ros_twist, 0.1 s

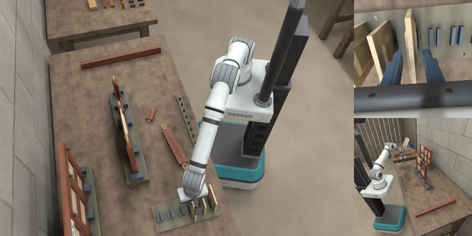R 194 672 101, 0 0 -100, 91 43 0, 30. Base. Camera 177 1111 1334, 9 -56 -82, -99 -16 0

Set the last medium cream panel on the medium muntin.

twist: {linear: {x: -0.007, y: 0.006, z: -0.040}, angular: {x: 0.00, y: 0.00, z: 0.00}}
gripper: {position: 0.030}
cmd_vel: {linear: {x: 0.000, y: 0.000}, angular: {z: 0.00}}
